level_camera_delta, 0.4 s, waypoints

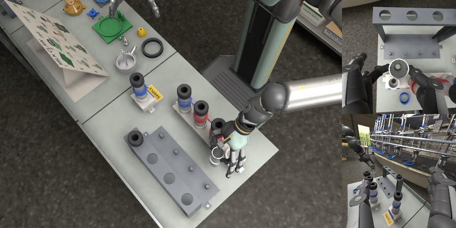R -171 857 712, 4 7 -100, -98 -21 -5, 126, tips 0 -75 145, 23 74 147, 0 74 147, -23 74 147. L 97 1041 278, -41 87 -28, -58 -1 82, 33, tips 0 26 144, 23 -77 145, 0 -25 146, -23 -77 145. Base. Camera 1256, -5 93 37, 100 6 0

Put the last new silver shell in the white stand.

R500501500 L513498492500499500485t500479492i500499500m500532487r500499500 B500500500
